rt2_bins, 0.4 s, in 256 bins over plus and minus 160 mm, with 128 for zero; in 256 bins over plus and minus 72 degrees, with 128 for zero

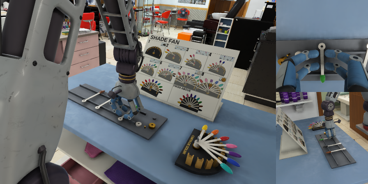R 741 113 20, 0 0 -100, 3 100 0, 13, tips 18 -15 130, 18 15 130, -18 14 131, -18 -15 131. Base. Camera 267 -215 437, 76 45 -48, 54 -84 6

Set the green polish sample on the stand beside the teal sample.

0 128 128 124 128 128 128 232 128 129 129 128 128 128 128 127 128 128 129 128 128 128 128
